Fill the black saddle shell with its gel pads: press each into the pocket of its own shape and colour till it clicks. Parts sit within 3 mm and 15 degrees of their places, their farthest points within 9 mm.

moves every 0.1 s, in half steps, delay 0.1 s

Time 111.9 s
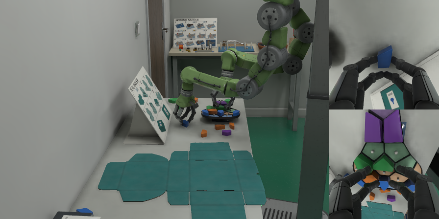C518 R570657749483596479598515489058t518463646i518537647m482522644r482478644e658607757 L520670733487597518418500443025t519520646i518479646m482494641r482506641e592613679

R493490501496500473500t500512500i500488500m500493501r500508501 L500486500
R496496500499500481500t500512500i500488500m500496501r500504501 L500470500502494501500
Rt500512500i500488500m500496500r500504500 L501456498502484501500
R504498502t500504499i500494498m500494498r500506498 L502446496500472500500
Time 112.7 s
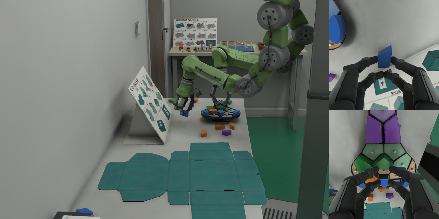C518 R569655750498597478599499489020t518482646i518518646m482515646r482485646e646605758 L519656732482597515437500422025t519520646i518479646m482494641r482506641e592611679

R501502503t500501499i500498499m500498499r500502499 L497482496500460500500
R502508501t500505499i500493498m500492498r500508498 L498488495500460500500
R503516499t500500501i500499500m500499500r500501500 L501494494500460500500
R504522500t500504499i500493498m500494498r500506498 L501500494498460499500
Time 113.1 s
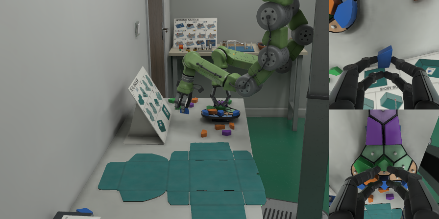C518 R569656750498597478599499489009t518487645i518512645m482510645r482490645e646606758 L518653731479597509462500407025t519520646i518479646m482494641r482506641e591611681

R510528498t500496502i500505502m500507502r500493502 L500500496500464500500
R510534498t500495503i500506503 L499500497500476500500
R510536498i500508504
R510536498t501493504i500508505
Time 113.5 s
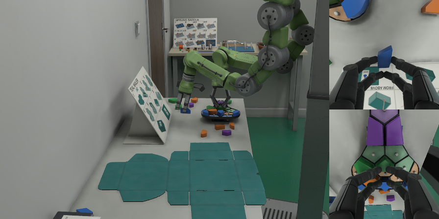C518 R569657750496598479599502489007t518488644i518511644m482514646r482486646e647606758 L518653730477597504483500401025t519520646i518479646m482494641r482506641e591610682

R510532498496500495500t501490504i500512505m500504500r500496500
R507508499t501488504i500513505
R505484498t501487505i500515506
R503482499t501487504i500515505
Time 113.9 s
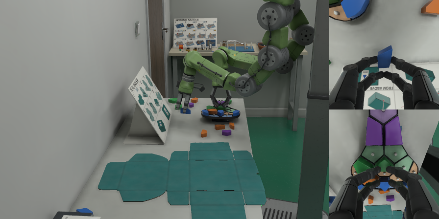C518 R569657750497598479599501489015t519483646i518515646m482518646r482482646e647606758 L518653730477597504483500401025t519520646i518479646m482494641r482506641e591611682

R500488500t500497501i500507502
Rt499504498i500496498
R504496497t499506498i500493497
Ri500494498
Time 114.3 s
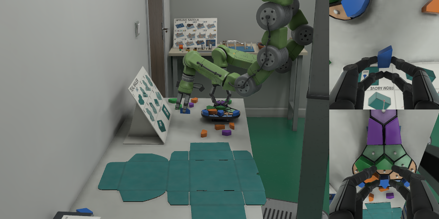C518 R569655750498597477599500489029t519478648i518523648m482518646r482481646e646606758 L518653730478597504483500401025t519520646i518479646m482494641r482506641e591611682

Rt500503499i500497499
R497496510500496500500t500495500i500505500m500507501r500493501 L511498501
R490490528500490500500t500488500i500511500m500512500r500488500 L530494502
R479486552500482500500t500486500i500514500m500514500r500486500 L554490504500498500500
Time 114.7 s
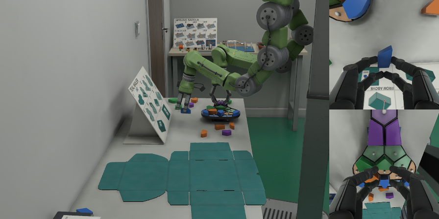C518 R568654752498597477600500491027t518478647i518521647m482521647r482479647e646605758 L519653730478597504483500401025t519520646i518479646m482494641r482506641e591611682

R471486575500480500500i500510500 L573488507
R465490588502478501500 L584490508500498500500
R463494591502478501500 L588492508
R463500591502476501500 L588498508500498500500
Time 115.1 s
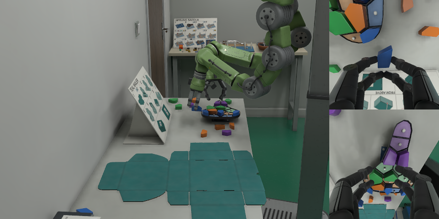C518 R562652767502597477600500506050t518467647i518533647m482533646r482467646e636602761 L534650732477597504484500401025t519520646i518479646m482494641r482506641e599612678

R463502591502476501500 L588502508
R463506591502478501500 L578508507
R463510591502478501500 L561514505499498497500
R463514591502478501500 L539516503
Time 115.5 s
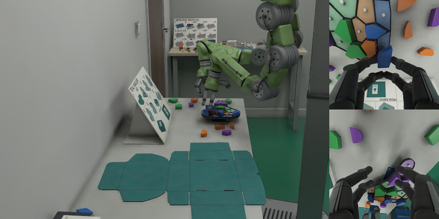C518 R554653787506597477597500522051t518466647i518533647m482533646r482467646e622598768 L551651733477597503485500401025t519520646i518479646m482494641r482506641e607613672

R463516591502476501500
R463522591502476501500 L504502500500500500500
R465528588502478501500
R471532577504480502500
